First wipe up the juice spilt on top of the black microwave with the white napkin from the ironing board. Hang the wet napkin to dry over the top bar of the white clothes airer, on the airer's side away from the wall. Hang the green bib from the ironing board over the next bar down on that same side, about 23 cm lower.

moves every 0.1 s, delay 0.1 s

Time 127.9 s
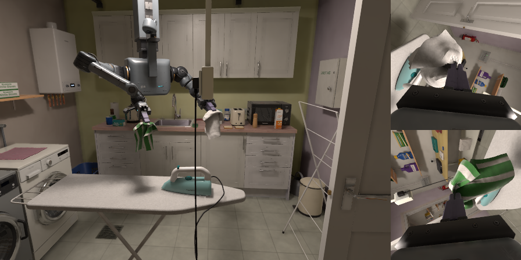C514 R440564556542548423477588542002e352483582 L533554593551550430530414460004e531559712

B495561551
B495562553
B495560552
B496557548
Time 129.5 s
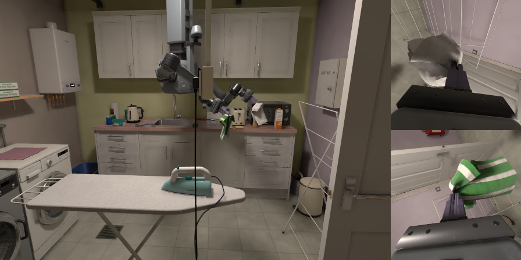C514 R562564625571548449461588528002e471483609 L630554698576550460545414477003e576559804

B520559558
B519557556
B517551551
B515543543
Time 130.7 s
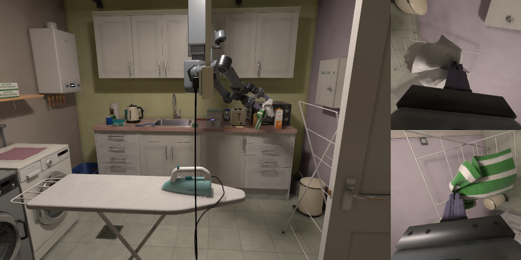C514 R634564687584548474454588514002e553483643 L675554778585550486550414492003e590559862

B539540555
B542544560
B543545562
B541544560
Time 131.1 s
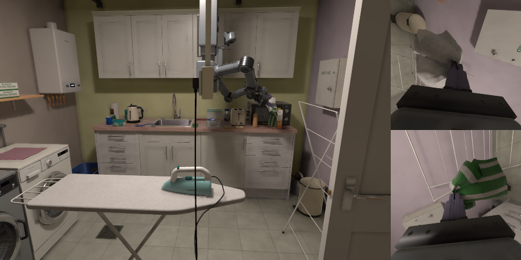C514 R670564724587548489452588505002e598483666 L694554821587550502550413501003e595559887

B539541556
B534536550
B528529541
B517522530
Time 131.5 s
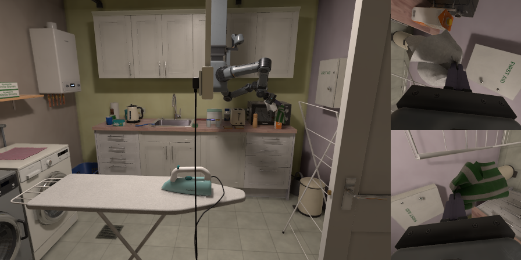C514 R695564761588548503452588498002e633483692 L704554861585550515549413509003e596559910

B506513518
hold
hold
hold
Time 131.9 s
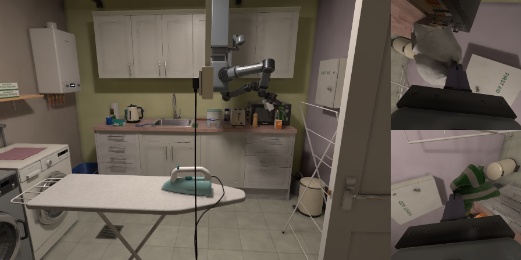C514 R697564769588548506452588496002e638483698 L703554868585550518549414511003e594559915

hold
hold
hold
hold
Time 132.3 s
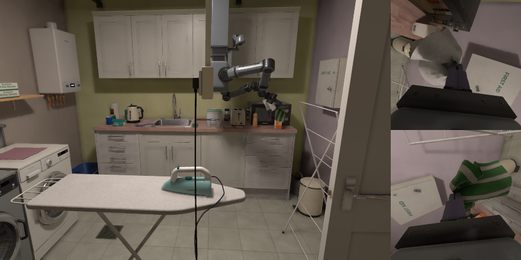C514 R698564768588548506452588496002e638483698 L703554868585550518549414510003e594559915

hold
hold
hold
hold
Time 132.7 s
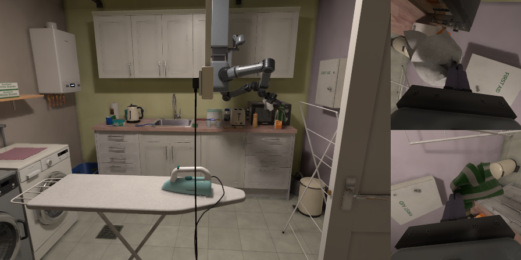C514 R698564769588548506452588496002e638483698 L703554868585550518549414510003e594559915

hold
hold
hold
hold
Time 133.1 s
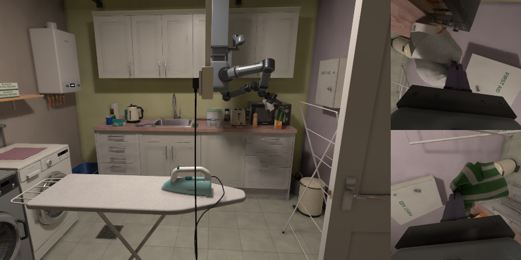C514 R698564769588548506452588496002e638483698 L703554868585550518549414510003e594559915

hold
hold
hold
hold
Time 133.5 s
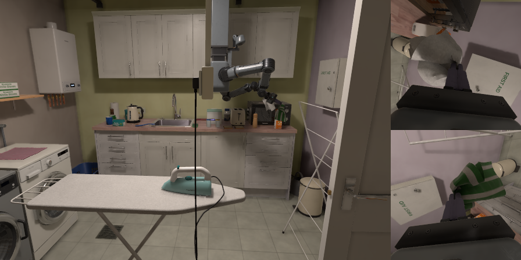C514 R698564769588548506452588496002e638483698 L703554868585550518549414510003e594559915

hold
hold
hold
hold
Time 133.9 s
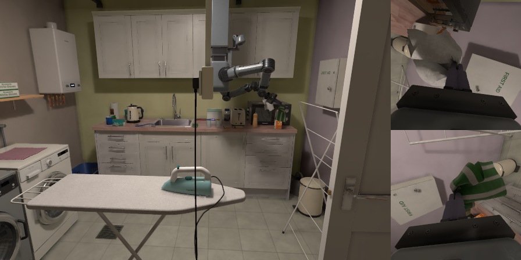C514 R698564769588548506452588496002e638483698 L703554868585550518549414510003e594559915

hold
hold
hold
hold
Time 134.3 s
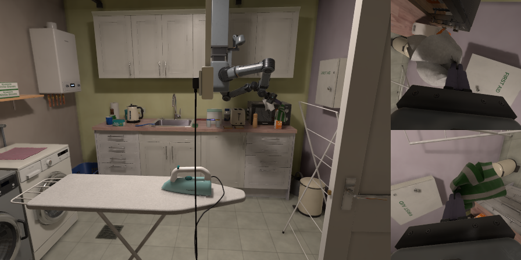C514 R698564769588548506452588496002e638483698 L703554868585550518549414510003e594559915

hold
hold
hold
hold
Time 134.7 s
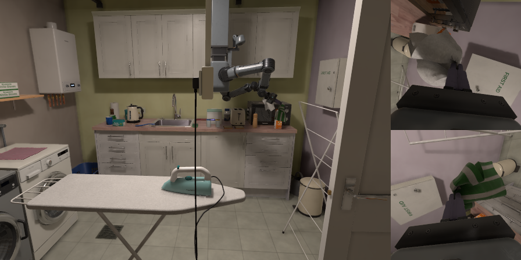C514 R698564769588548506452588496002e638483698 L703554868585550518549414510003e594559915

hold
hold
hold
hold
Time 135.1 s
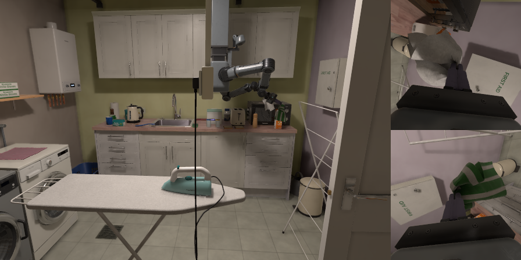C514 R698564769588548506452588496002e638483698 L703554868585550518549414510003e594559915

hold
hold
hold
hold
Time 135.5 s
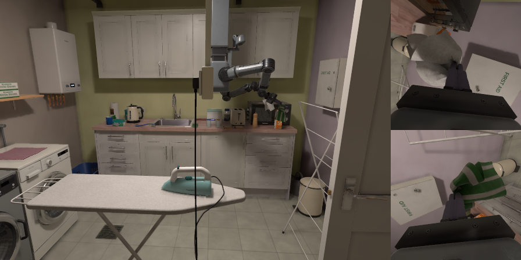C514 R698564769588548506452588496002e638483698 L703554868585550518549414510003e594559915

hold
hold
hold
hold
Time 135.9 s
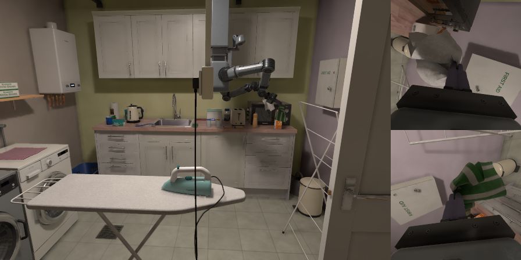C514 R698564769588548506452588496002e638483698 L703554868585550518549414510003e594559915

hold
hold
hold
hold
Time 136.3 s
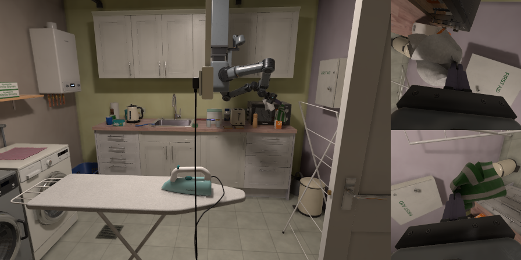C514 R698564769588548506452588496002e638483698 L703554868585550518549414510003e594559915

hold
hold
hold
hold
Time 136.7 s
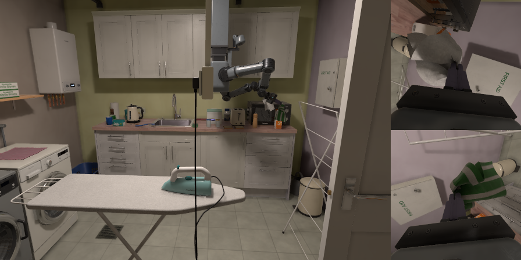C514 R698564769588548506452588496002e638483698 L703554868585550518549414510003e594559915

hold
L497501506500498500500
L493503515500495500500
L487506527500491500500
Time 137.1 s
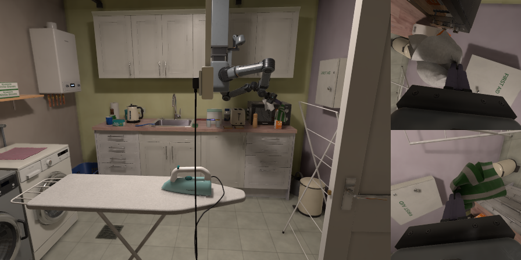C514 R698564769588548506452588496002e638483698 L701555871584550521549413512003e593557918

L482508536500487500500
L479510543500485500500
L479511545500484500500
L483512544499485501500
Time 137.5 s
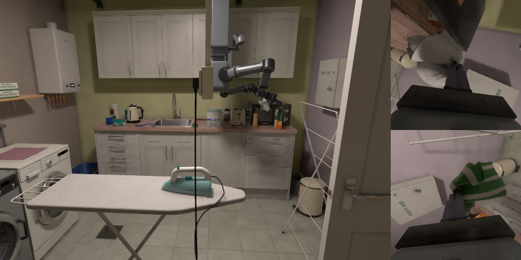C514 R698564769588548506452588496002e638483698 L693559889578550538545413522003e587547931

L491512543498487502500
L499515539497489504500
L506516537497491505500
L510516537497492505500
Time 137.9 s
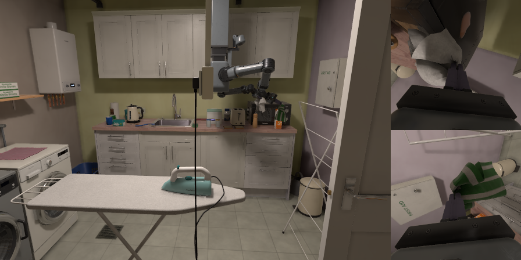C514 R698564769588548506452588496002e638483698 L692565907567556549545417533003e580553928

L510516537497492504500
L510515535497493504500
L510514532497495503500
L509512528498497502500
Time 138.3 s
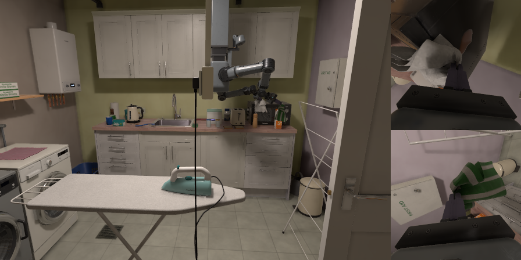C514 R698564769588548506452588496002e638483698 L697572923558562552546422542003e581560921

L507510525500498501500
L507507522
L507506519
L505505514
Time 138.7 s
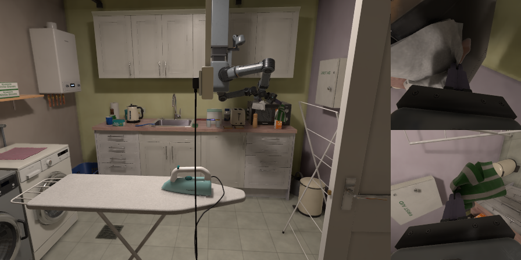C514 R698564769588548506452588496002e638483698 L701576933557563553546422543003e582560920

L503503508
L501501504
hold
hold
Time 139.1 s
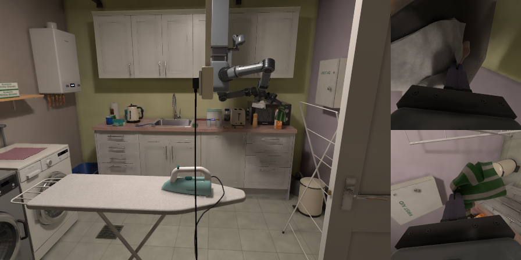C514 R698564769588548506452588496002e638483698 L701577935557563553546422542003e582560920

hold
hold
L500502500
L500505500
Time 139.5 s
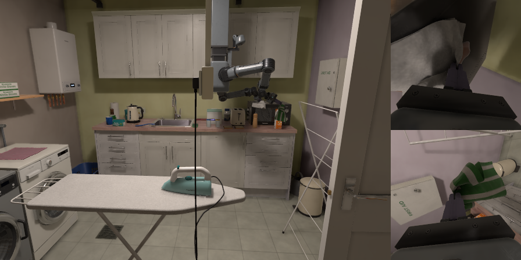C514 R698564769588548506452588496002e638483698 L701577935557563553546422542003e582560920

L500506500
L500506500
L500506500
L500506500
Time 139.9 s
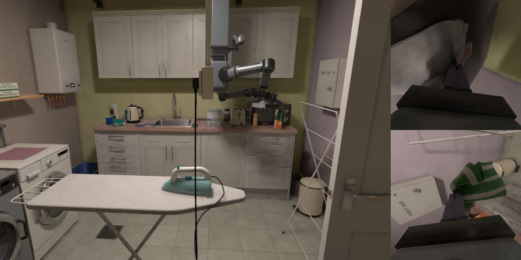C514 R698564769588548506452588496002e638483698 L702579935557562553546422542003e582560921

L500500500500500500500
L499500499
hold
hold
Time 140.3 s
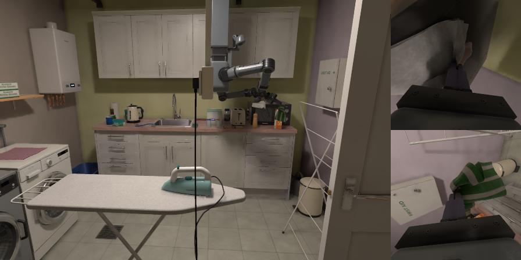C514 R698564769588548506452588496002e638483698 L702579935557562553546422542003e582560921

hold
hold
hold
hold
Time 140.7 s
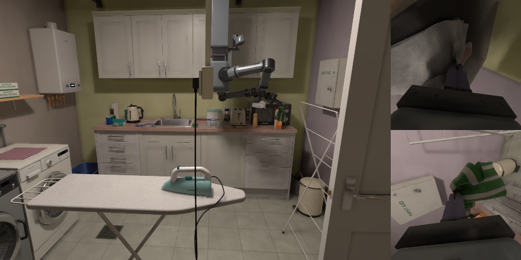C514 R698564769588548506452588496002e638483698 L701579935557562553546422542003e582560921

L493501501499500501500
L480502502
L469503505
L462504508
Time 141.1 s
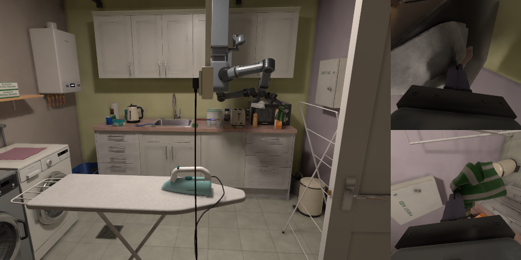C514 R698564769588548506452588496002e638483698 L694579936557563553546422543003e574562921

L473503509
L498503509
L522504508
L536504504
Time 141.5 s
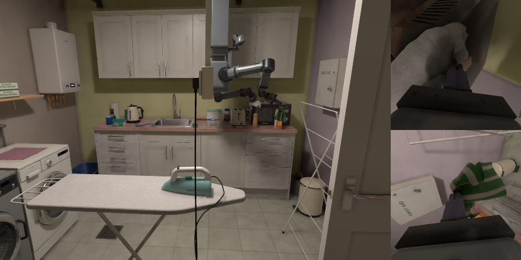C514 R698564769588548506452588496002e638483698 L692579940557563553546422543003e572562921

L542503501
L544503500
L544503500
L543503501
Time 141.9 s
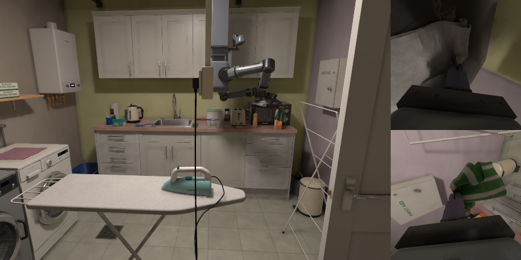C514 R698564769588548506452588496002e638483698 L710579941557563553546422543003e590558919

L534503503
L517502507
L494503509
L473502510
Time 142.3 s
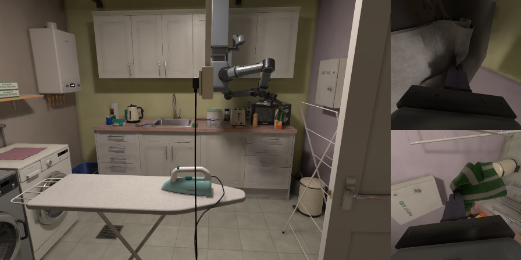C514 R698564769588548506452588496002e638483698 L718579943557563553546422543003e596556917

L460502509
L457503508
L457503508
L456503509
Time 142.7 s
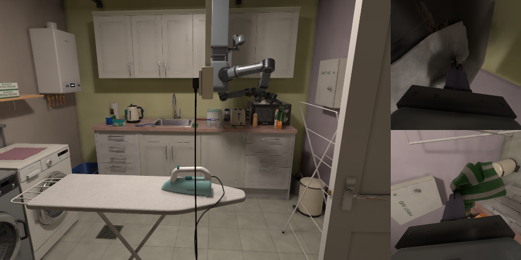C514 R698564769588548506452588496002e638483698 L701579947558563553546422543003e580560921

L468503509
L489503509
L511503507
L530503505
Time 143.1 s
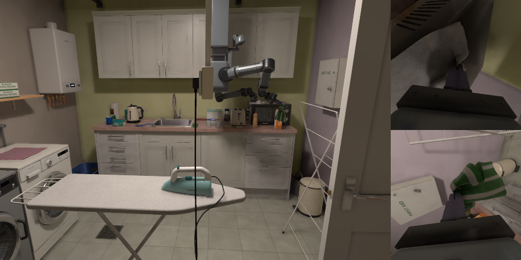C514 R698564769588548506452588496002e638483698 L695579950557563553546422543003e575562921

L541503502
L544503500
L544503500
L544503500
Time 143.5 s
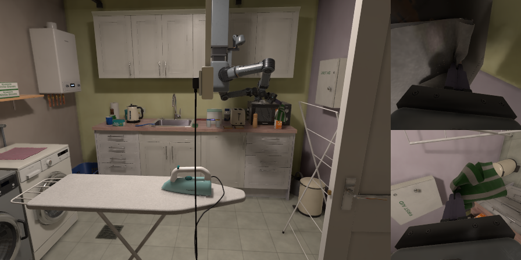C514 R698564769588548506452588496002e638483698 L713579951557563553546422543003e592556920

L537503501
L524502504
L502502506
L478503507
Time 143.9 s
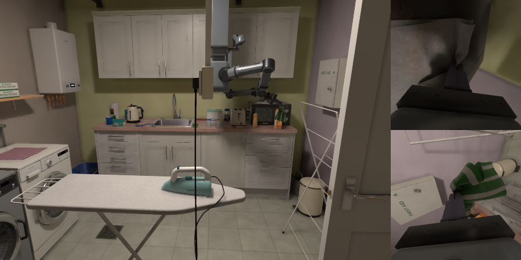C514 R698564769588548506452588496002e638483698 L723579952557563553546422543003e601552917

L462503508
L456503508
L456503507
L456503507
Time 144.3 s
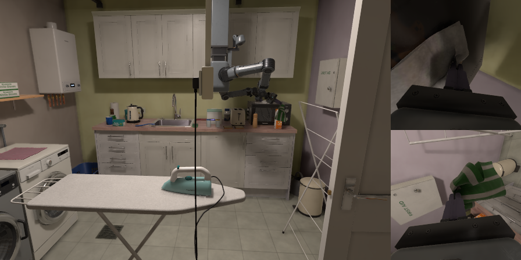C514 R698564769588548506452588496002e638483698 L706579956558562553546422543003e585558922

L464503508
L480503508
L502504506
L524504503
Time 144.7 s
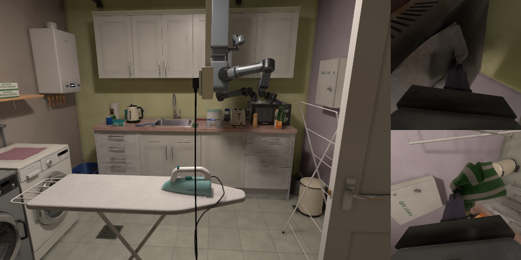C514 R698564769588548506452588496002e638483698 L697579959557563553546422543003e577559923

L539503501
L544503499
L544503498
L544503498
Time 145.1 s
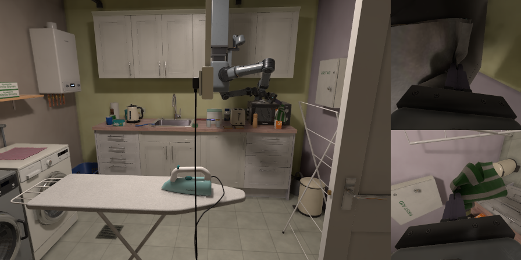C514 R698564769588548506452588496002e638483698 L715579959557563553546422543003e594554921

L538503499
L528503501
L507503504
L480503504
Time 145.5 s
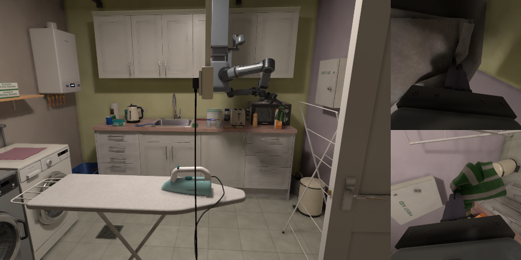C514 R698564769588548506452588496002e638483698 L726579959557563553546422543003e605549918

L462503506
L456503506
L456503506
L456503505
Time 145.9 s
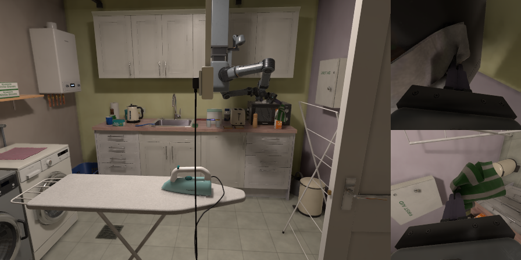C514 R698564769588548506452588496002e638483698 L709579962558562553546422543003e588555923

L462503505
L473503505
L495503504
L520504501
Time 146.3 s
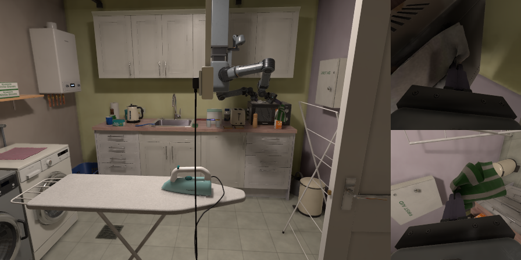C514 R698564769588548506452588496002e638483698 L699579964557563553546422543003e579557925

L538504498
L544503496
L544503496
L543503497
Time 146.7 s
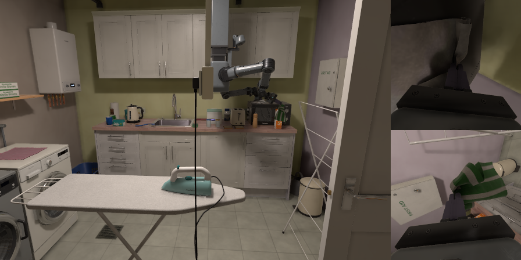C514 R698564769588548506452588496002e638483698 L716579963557563553546422543003e596552922

L539503497
L530503497
L508503499
L481503501
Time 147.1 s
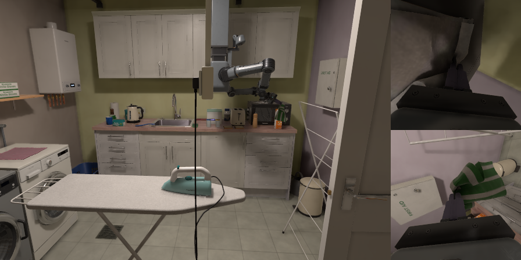C514 R698564769588548506452588496002e638483698 L727579962557563553546422543003e607547918

L465503503
L462503504
L472503502
L487503501
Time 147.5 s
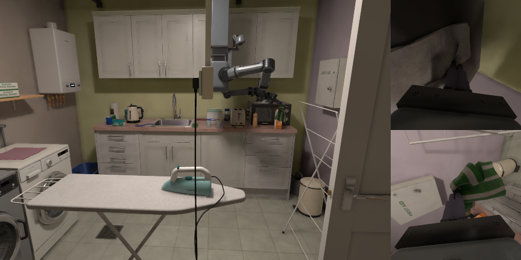C514 R698564769588548506452588496002e638483698 L714579963558562553546422542003e593552923

hold
hold
hold
hold
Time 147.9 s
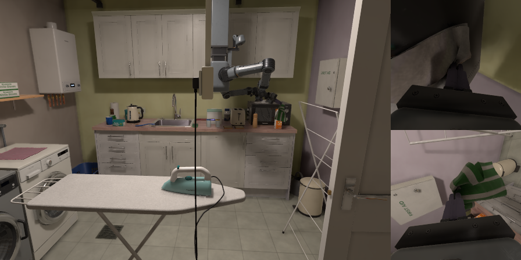C514 R698564769588548506452588496002e638483698 L713579963558563553546422543003e593553923

L498496497501501500500
L497488492502503499500
L498474486503506496500
L498463481504509494500
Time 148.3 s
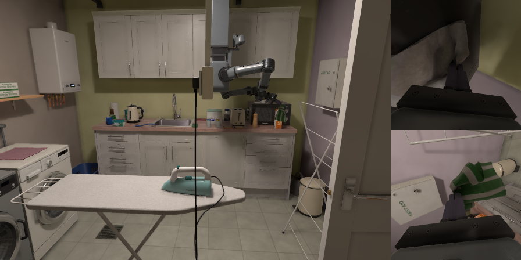C514 R698564769588548506452588496002e638483698 L712573960562559552546420538003e590553924

L497459476505510494500
L497460472505510494500
L498464466504510494500
L497470460503509495500
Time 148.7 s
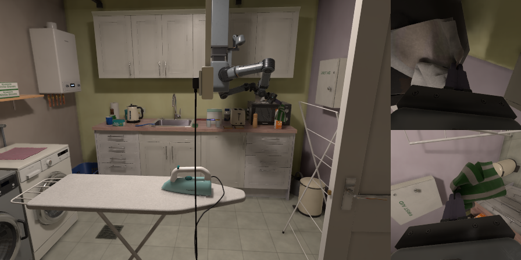C514 R698564769588548506452588496002e638483698 L711556947574550545543413525003e584554926

L496475456502509495500
L496479453502509495500
L497480453502509495500
L497480452502509495500e500506494
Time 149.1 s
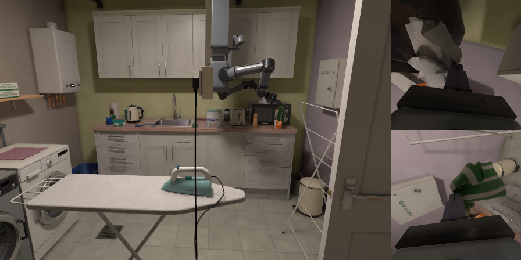C514 R698564769588548506452588496002e638483698 L708546927583543536539410517003e582556925

L498483452502508496500
L500488451501507497500
L502493450501507498500
L503497449500506499500
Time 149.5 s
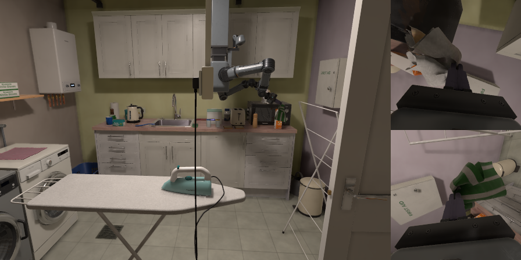C514 R698564769588548506452588496002e638483698 L708540905589538527536407510003e585557922

L503497448500506499500
L503497448500506499500
L504499449500506499500
L504499449500506499500
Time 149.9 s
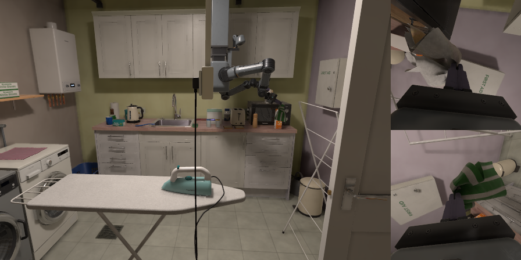C514 R698564769588548506452588496002e638483698 L709539882591537519536407508003e592555921

L503498449500506499500
L503498448500506499500
L503498448500506500500
L503498449500506500500
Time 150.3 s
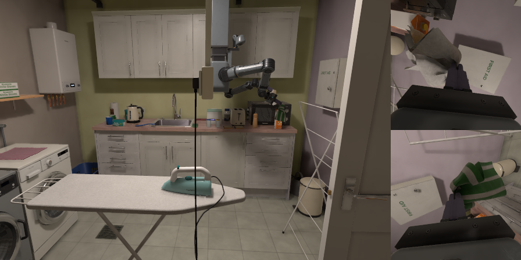C514 R698564769588548506452588496002e638483698 L710538859593536511536407504003e604550918

L503499450500506499500
L503498456500505499500
L502498467500504500500
L501500478500503500500
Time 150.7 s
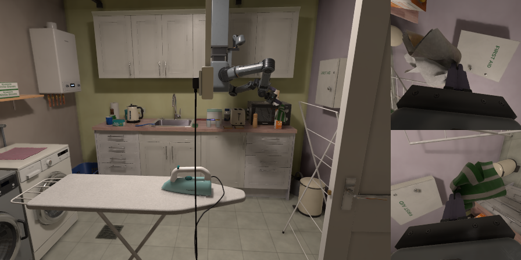C514 R698564769588548506452588496002e638483698 L710537840593535504535406502003e614545912

L500500490
hold
L500500500
hold
